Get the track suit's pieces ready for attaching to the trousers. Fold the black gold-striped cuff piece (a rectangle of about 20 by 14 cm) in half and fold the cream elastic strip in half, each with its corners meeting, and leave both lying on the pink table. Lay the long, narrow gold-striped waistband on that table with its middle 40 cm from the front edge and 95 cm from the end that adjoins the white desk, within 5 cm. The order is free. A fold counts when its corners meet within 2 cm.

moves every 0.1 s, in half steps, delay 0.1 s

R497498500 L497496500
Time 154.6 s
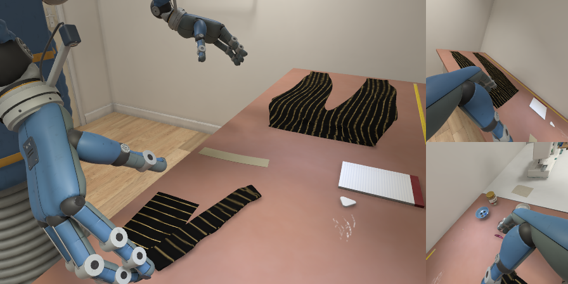C527 R474581350570566526496539408154t526483696i537667699m507668700r478668694e384434331 L510561550540561432416495446154t526517696i537333699m507332700r478331694e459426541

Li499500500m500503500
Li496500500m500531498r500517502
Li493500499m501569477r500566490
Li492500499m503585440r502593454
Li494499499m503560434r504577417
Lm502524454r504534428
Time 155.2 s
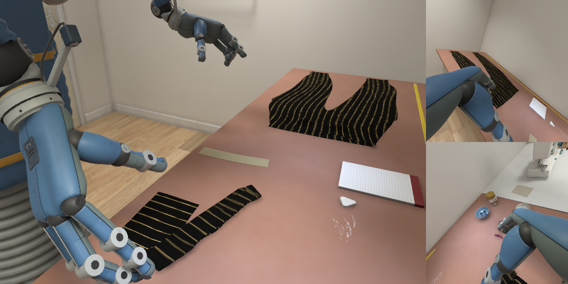C527 R474581350570566525496539408154t526483696i537667699m507668700r478668694e384434331 L510561550539561432416495447131t526517696i531334698m508388686r478380690e459426541

Li499500500m501506482
Lm501502490r500500490
Rt500501500i500499500m500499500r500499500 Lt500499500i500501500m501500493
R497496500499496499500t500509502i500491501m500491500r500491500 L498500489503502497500t500491502i499509503r500500499
R497494500494492497500t500511502i500487501m500488500r500488500 L498504472504506496500t500486502i499514502
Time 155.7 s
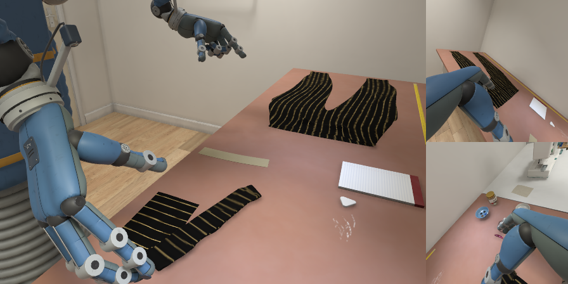C527 R474581350570566525496539408154t526483696i537666699m507668700r478668694e384434331 L510561550540561432416495447110t527518696i527333698m511430621r482436607e459426541

R496494498490482493500t500516501i500486500m500488500r500488500 L501514442512514492500t500486501i500518501
R494492500486472491500i500488500m500488500r500488500 L505522414517522489500i500512500
R496492501481464488500t500509499i500488500m500488500r500488500 L507530387523528487500i500511500
R494490503478458488500t500510500i500487500m500488500r500488500 L508536370527532485500t500500498i500513500
R496490504476456486500t500512500i500488500m500488500r500488500 L508538362529534484500t500497498i500512500e543536422
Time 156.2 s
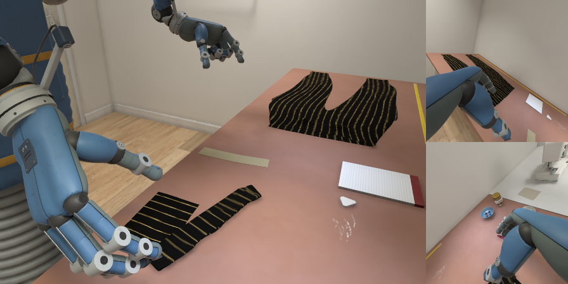C527 R474580350569566530509533406118t527502698i537645700m507648700r478648694e382436328 L511564540536565433411503454082t527500700i526355700m511430620r482435607e462428537

R494488505476456486500t500512500i500488500m500488500r500488500 L508540359528534483500t500490500i500512500e544540415
R494490505478456485500t500510500i500488500m500488500r500488500 L507542357528534483500t500488500i500512500e542542407
R494488505478456485500t500510500i500488500m500488500r500488500 L505542356528536483500t500488500i500512500e538542400
R494490505478456485500t500510500i500488500m500488500r500488500 L507542354528536483500t500489500i500512500e532540391
R495488507476456486500t500509500i500495500m500488500r500489500 L507542354529536484500t500489500i500505500e526538384
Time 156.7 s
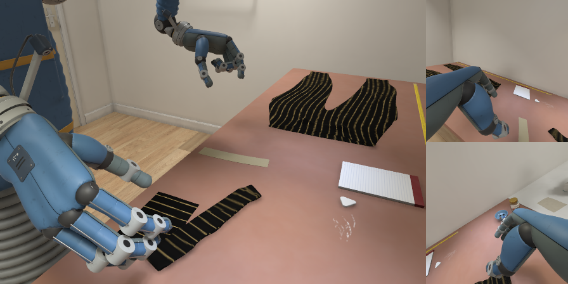C527 R473579352565565539538516409082t527519698i537625700m507629700r478629694e379439321 L512573514530573439405520476060t527489698i527376700m511430620r482435607e469435522

R495488507476456486500t500509500i500496500m500495500r500495500 L507540354528536483500t500489500i500505500e519538376
R497486506476456486500t500498500i500499500m500500499r500496500 L507540354528536483500t500489500i500503500
R496488504476456486500t500505499i500494499m500498499 L507542354528536483500t500489500
R496488504478456485500t500503500i500499500m500498500 L506542353528536483500t500500499i500502500
R496488504478456485500t500505500 L506542353529536484500t500494499i501509499m500500497r500500497e484534356
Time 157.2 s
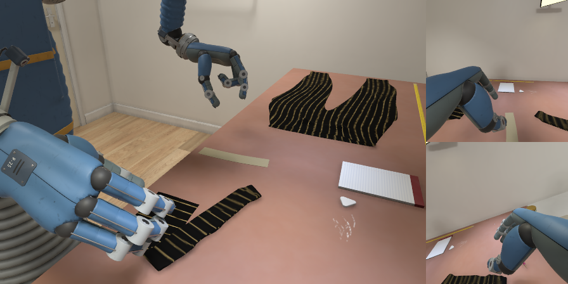C527 R473577354558567547564499423065t527527698i537617699m507619699r478618694e375442314 L514582488525581448405532504039t527471698i527384700m511430620r482435607e473441499

R497488506478456485500t500506499i500498500m500499500 L506540353529536481500t500496500i500501500m499500500r500500499
R497486506475454485500t501515498i500492499m500496499 L506540353529534481500t500490500i500505499m500500499r500500499
R497488506475456485500t500504500i500498500m500499500 L506540353529534481500t500498500i499496500m500500502r500500502
R495488507475456485500t499495501i500504501m500501501 L506542353529534481500m500500501e452534359
R497490508476456486500i500506501m500502501 L506542353529536481500r500500501e444536363
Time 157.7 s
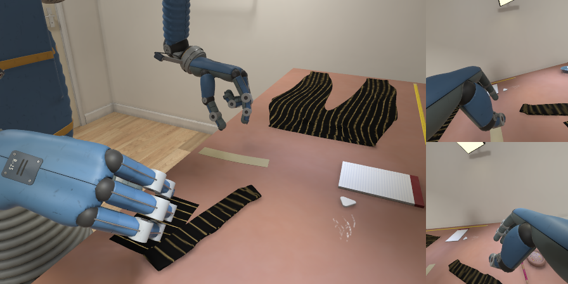C527 R472576355549570552583481447046t527541697i537611699m507615699r478617694e369444308 L516591461523588458413538532029t527464698i527388699m511430619r482435606e468447474

R495490510476456486500 L505542356529536481500e441538369
R497492508476456486500 L507544360530536483500e451528403
R497492508476456486500 L510546373530532488500e464518435
R497494511476456486500 L517550389530526497500e483504472
R498494513476456486500 L522554409529518508500e493496493
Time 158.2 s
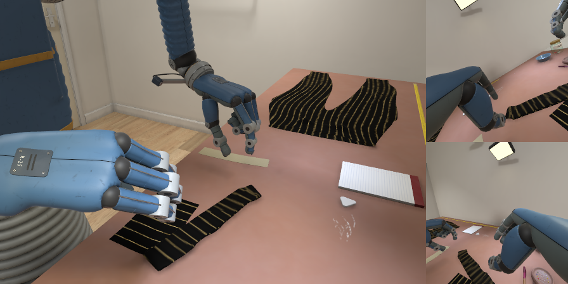C527 R471575357540574554592467478058t526533698i537617700m507617700r478617694e364447303 L517600435524592470428538558032t527465697i527385699m511430620r482435607e459452453

R499496514476456486500 L528556427532510520500
R499496514476456486500 L533556445532504525500
R498498515476456486500 L536554456531502528500
R498500515476456486500 L534546469529500525500
R498500518476456486500 L528534480522500521500
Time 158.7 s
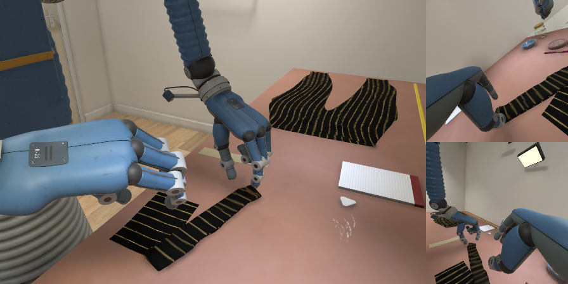C527 R471575359531579552590458511058t526533698i537617700m507617700r478617694e365448302 L521613421510599489430516570032t527466697i527385699m511430620r482435607e458452451

R496504523476456486500 L522520491514498512500
R493510528476454486500
R487522539476456486500
R482540552476456486500
R479560566475456488500
